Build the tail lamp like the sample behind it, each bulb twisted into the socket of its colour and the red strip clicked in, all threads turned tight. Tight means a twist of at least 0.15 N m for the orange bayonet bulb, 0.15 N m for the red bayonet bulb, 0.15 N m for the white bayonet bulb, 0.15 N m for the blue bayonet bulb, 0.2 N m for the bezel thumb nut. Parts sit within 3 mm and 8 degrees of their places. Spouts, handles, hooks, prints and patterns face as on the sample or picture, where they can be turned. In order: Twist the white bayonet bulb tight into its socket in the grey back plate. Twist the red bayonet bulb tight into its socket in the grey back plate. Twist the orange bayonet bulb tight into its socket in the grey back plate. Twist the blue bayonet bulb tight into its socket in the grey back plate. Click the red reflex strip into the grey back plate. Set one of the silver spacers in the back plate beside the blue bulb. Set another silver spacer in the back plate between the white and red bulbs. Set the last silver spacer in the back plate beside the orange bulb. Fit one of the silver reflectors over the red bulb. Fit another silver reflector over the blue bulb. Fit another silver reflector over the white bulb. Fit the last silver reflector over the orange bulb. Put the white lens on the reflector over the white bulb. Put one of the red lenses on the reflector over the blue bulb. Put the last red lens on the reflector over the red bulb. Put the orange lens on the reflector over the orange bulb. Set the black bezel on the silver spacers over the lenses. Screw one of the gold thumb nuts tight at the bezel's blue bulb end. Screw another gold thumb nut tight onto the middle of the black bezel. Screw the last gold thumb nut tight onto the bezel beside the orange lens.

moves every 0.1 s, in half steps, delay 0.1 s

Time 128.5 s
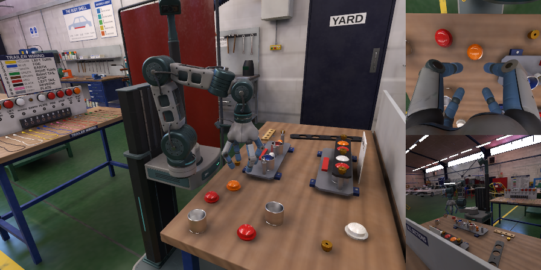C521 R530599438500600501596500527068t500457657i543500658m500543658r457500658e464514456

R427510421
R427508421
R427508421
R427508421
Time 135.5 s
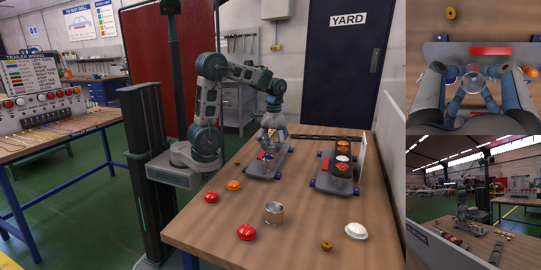C521 R571606487500600500596500527050t500465656i534500657m500534657r466500657e508515465

R499528498
R499520498
R500512500
hold
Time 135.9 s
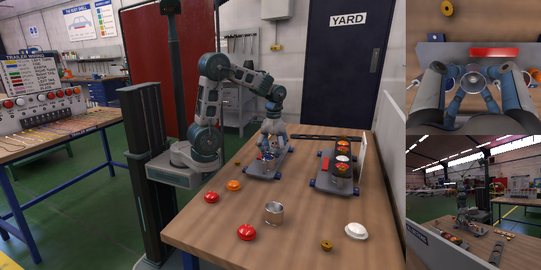C521 R571612487500600500596500527050t500465656i534500657m500534657r466500657e510515466

hold
hold
Rt500507498i487500496m500487496r513500496
R500496500t500502500i496500499m500496499r504500499
R500486500t500499500i501500500m500501500r499500500
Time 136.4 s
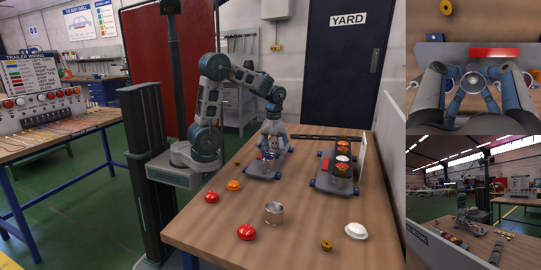C521 R571613487500600500596500527050t500465656i535500657m500534657r466500657e511515466

R500474500t500497500i503500500m500503500r497500500
R500464500t500495500i505500500m500505500r495500500
R500462500
R500474500i504500500m500504500r496500500
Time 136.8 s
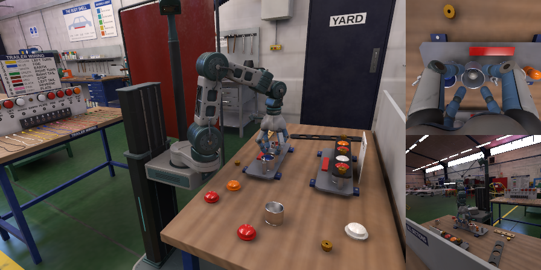C521 R571607487500600500596500527058t500461657i538500657m500538657r462500657e509515465

Rm500503500
Rt500499500i502500500r498500500
Rm500502500
R499496498t500498500i502500500m500502500r498500500
R497478493
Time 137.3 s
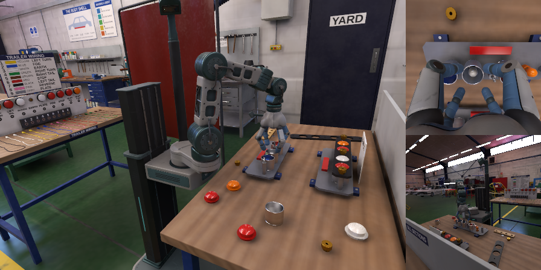C521 R571605487500600500596500527064t500459657i542500657m500542657r458500657e508514465

R496460482
R489458452
R482466422
R475482403
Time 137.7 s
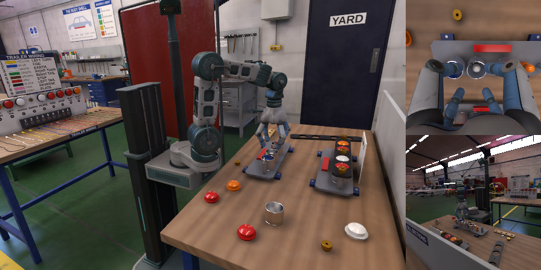C521 R570598483500600500596500527067t500457657i543500657m500543657r457500657e503514463

R473498398e460502470
R475506397
R475506397
R476506399
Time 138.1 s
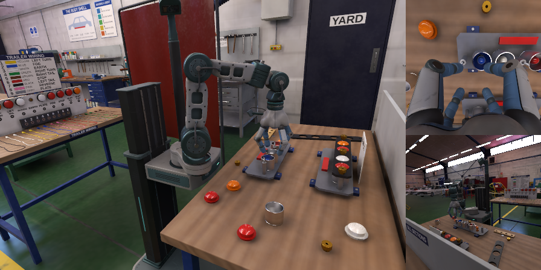C521 R565597461500600500596500527067t500457657i543500657m500543657r457500657e495514457

R476508399
R473508398
R475508397
R476506399
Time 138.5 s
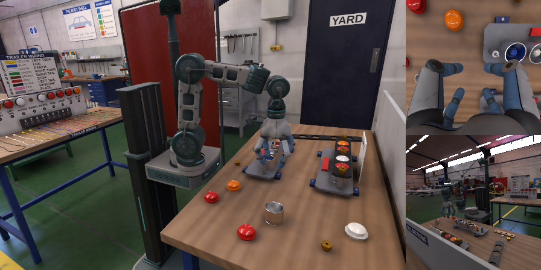C521 R560598440500600501596500527067t500457657i543500657m500543657r457500657e491514453

R476506399
R476506399
R476508399
R476514405
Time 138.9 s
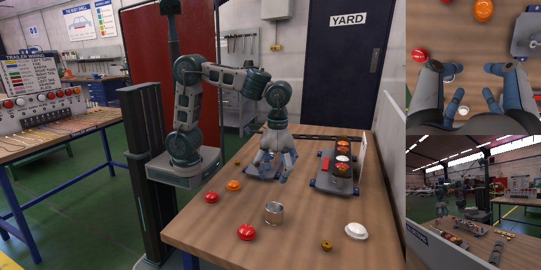C521 R554599418500600501596500527067t500457657i543500657m500543657r457500657e492515448

R479520415
R484524441
R491524467
R499516487
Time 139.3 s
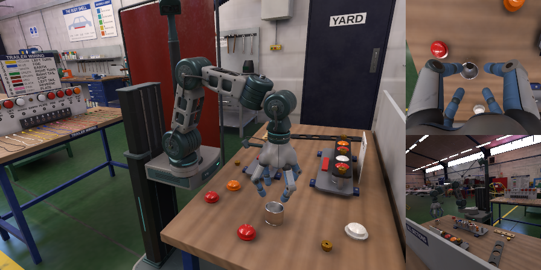C521 R550603401500600501596500527067t500457657i543500657m500543657r457500657e494517441

hold
hold
hold
R498514501
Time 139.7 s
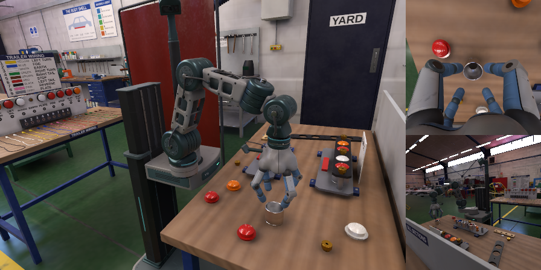C521 R550605399500600500596500527067t500457657i543500657m500543657r457500657e495518440

R496532500
R496542500
R498542501
R501536502
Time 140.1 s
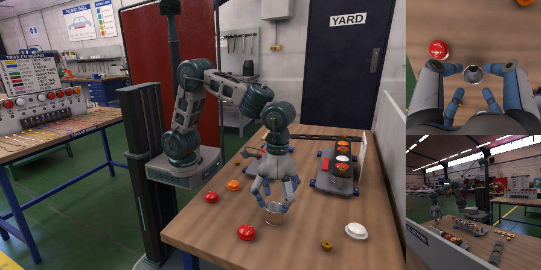C521 R549611399500600500596500527067t500457657i543500657m500543657r457500657e496519439

R500528500
R500520500
R500512500t500505500i495500500m500495500r505500500e497506493
R500506500t500511500i489500500m500489500r511500500
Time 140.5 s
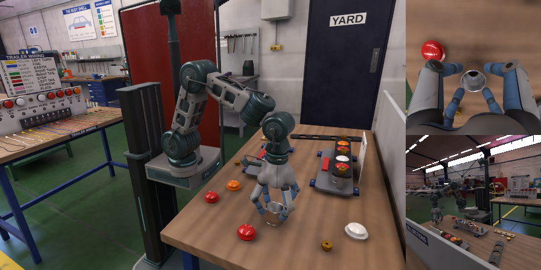C521 R549617399500600500596500527067t500457657i543500657m500543657r457500657e498520437

Rt500505500i495500500m500495500r505500500
Rt500503500i494500499m500494499r506500499
Rt500506498i488500496m500488496r512500496
Rt500512496i481500493m500481493r519500493
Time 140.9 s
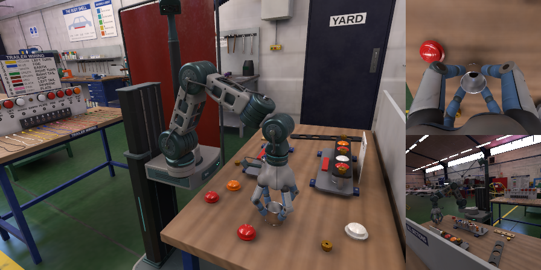C521 R549618399500600500596500527053t500464657i536500657m500536657r464500657e497520437

Rr517500494
hold
R500500500i484500494
R500498500
R503486505
R506472517
R515462542
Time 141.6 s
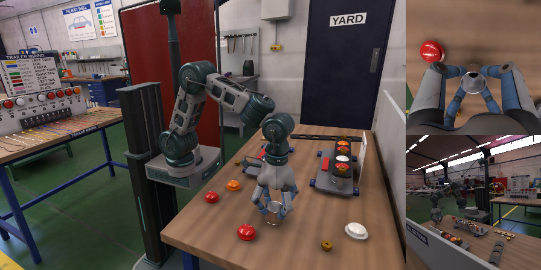C521 R549617399500600500596500527050t500466656i534500657m500535657r466500657e497520437

R522458567
R529462588
R533468597
R535472601
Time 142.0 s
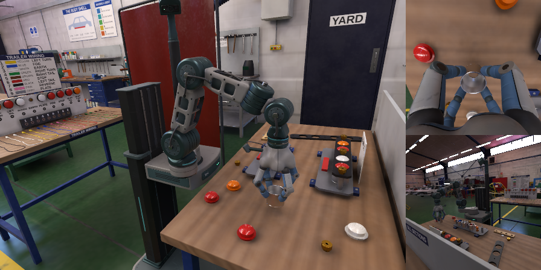C521 R554609412500600500596500527050t500466656i534500657m500535657r466500657e494517444

R535474601
R533474601
R533474601
R533474601
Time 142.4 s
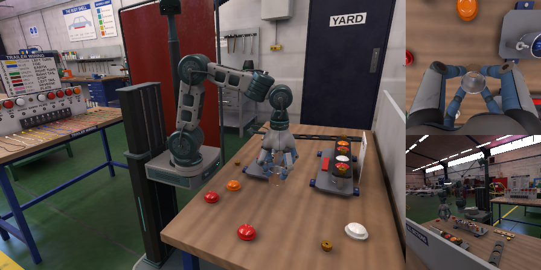C521 R561603433500600499596500527050t500466656i534500657m500535657r466500657e495515451

R534476599
R534476599
R535474601
R535474601
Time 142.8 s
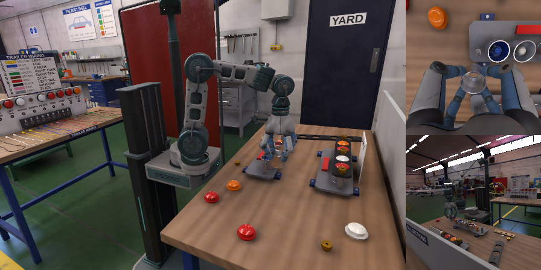C521 R568598455500600500596500527050t500466656i534500657m500535657r466500657e498514456

R535474601
R535476601
R533476601
R535474601
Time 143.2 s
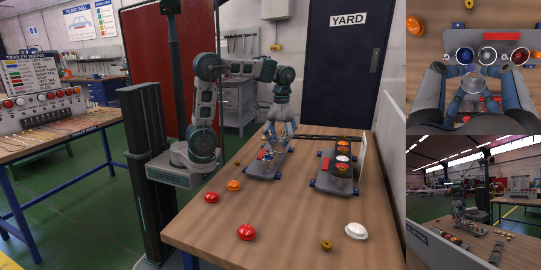C521 R575592476500600500596500527050t500466656i534500657m500535657r466500657e506514462

R534474599
R534476599
R533476601e550512543
R533482601
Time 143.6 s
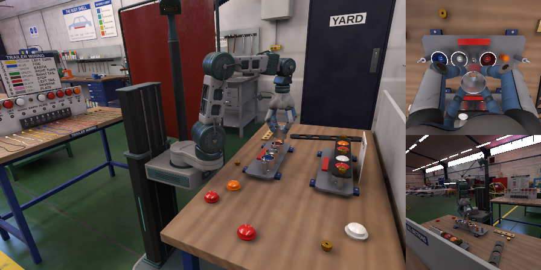C521 R582587498500600500596500527050t500466656i534500657m500534657r466500657e516515471

R533494597
R529522583
R523544564
R511548534
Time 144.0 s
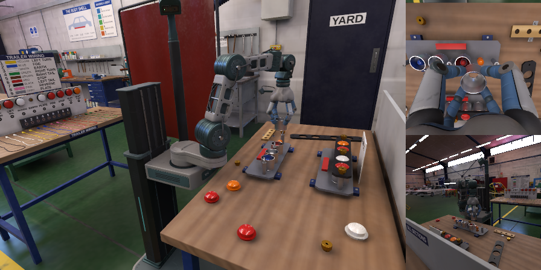C521 R589586518499600500596501527050t500466656i534500657m500535657r466500657e527518482

R506538513
R500522500
hold
hold
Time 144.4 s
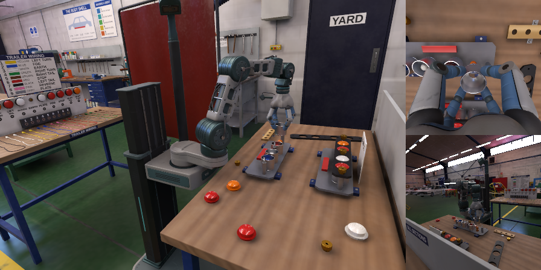C521 R591594523500600500596500527050t500466656i534500657m500535657r466500657e531520485

R500498500
hold
hold
R500512500
R502524499
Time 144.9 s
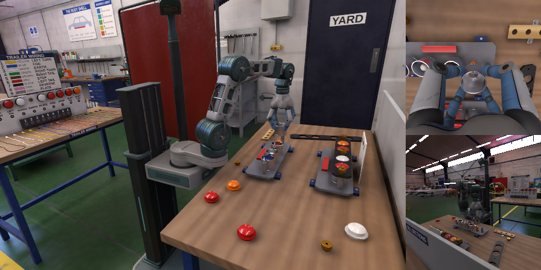C521 R591594523500600500596500527050t500466656i534500657m500535657r466500657e530520485

R502532499
R500534500
R498534501
R499534498
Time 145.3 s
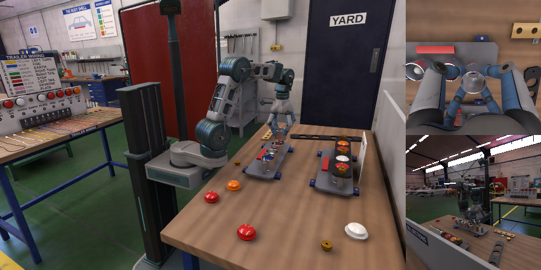C521 R591601523500600500596500527050t500466656i534500657m500535657r466500657e531521485

R499536498
R500536500
R500532500
R500526500
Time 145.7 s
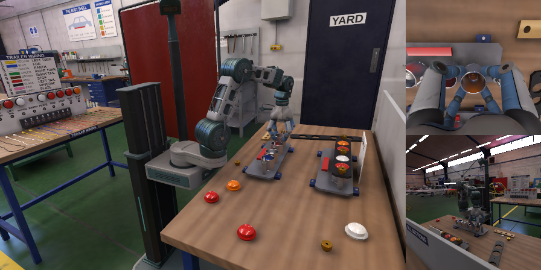C521 R591609523500600500596500527050t500466656i534500657m500534657r466500657e533522486

R499518498
R500512500
R500506500
hold
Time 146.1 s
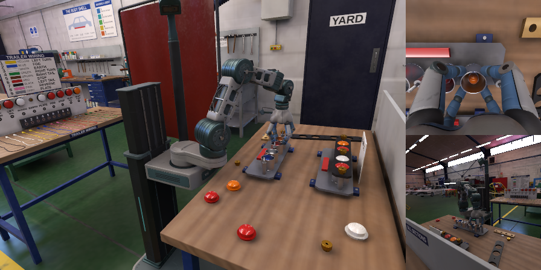C521 R591613523500600500596500527050t500466656i534500657m500535657r466500657e534523486

hold
Rt500505498i492500497m500491497r509500497
R500496500t500501500i499500500m500500499r501500500
R500486500t500498500i502500500m500502500r498500500
R500474500t500496500i504500500m500504500r496500500
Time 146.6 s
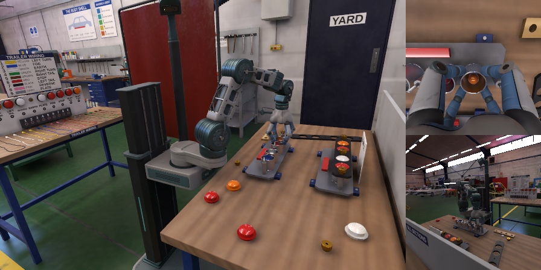C521 R591612522500600500596500527052t500465657i535500657m500536657r465500657e534523486

R500464500t500495500i504500500m500504500r496500500
R500462500
R500476500t500497500i503500500m500503500r497500500
Ri503500500r497500500
